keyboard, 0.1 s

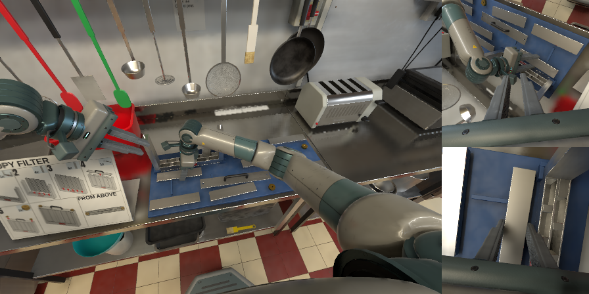R -173 680 432, -27 96 -5, -18 0 98, 41. L -232 387 337, 44 82 38, -61 58 -54, 20. Base. Head -12 49. Camera 709, 0 75 66, 100 0 0

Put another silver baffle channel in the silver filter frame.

R> r7 x10
